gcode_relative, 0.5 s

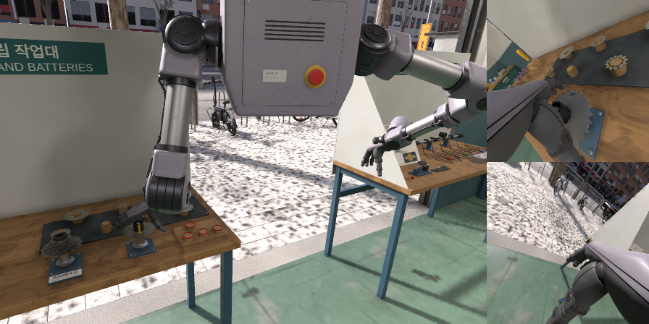R 372 -509 247, 0 0 -100, 100 0 0, 96, tips 15 -12 123, 26 105 124, 5 106 125, -16 106 122, -40 102 103. L 252 414 68, -5 -1 -100, -31 -95 2, 96, tips 15 37 107, 29 -130 106, 5 -131 107, -19 -131 104, -44 -123 85. Base. Camera -718 180 666, 94 -12 -33, -12 -99 3

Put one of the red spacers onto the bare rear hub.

T2 G91 G1 X-0.2 Y0.0 Z61.4
